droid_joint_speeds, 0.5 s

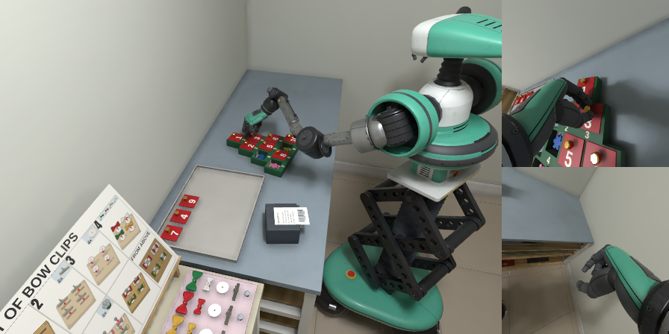R joints 20 60 37 131 74 -114 21, 364 -385 344, 0 0 -100, 100 -1 0, 10, tips 15 29 124, 15 65 126, 6 44 74, -10 40 66, -22 39 59. L joints 59 21 -40 62 4 -90 81, 664 298 55, 3 2 -100, -47 -88 -3, 10, tips 15 -35 125, 23 -59 126, 6 -60 126, -10 -42 61, -22 -40 55. Torso joints 230. Base. Camera -377 1042 928, 63 -44 -64, -58 -81 0

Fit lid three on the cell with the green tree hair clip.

[0.00, 0.00, 0.00, 0.00, 0.00, 0.00, 0.00, 0.89, 0.000, 0.000, 0.000, 0.000, 0.000, 0.000, 0.000, 0.000, 0.000, 0.000, 0.000, 0.000, 0.000, 0.000, 0.000, 0.00, 0.00, 0.00, 0.00, 0.00, 0.00, 0.00, 0.81, -0.001, 0.019, 0.002, 0.001, -0.014, 0.001, 0.000, -0.014, 0.001, 0.000, 0.000, 0.000, 0.000, 0.000, 0.000, 0.000, 0.000, 0.000, 0.000]
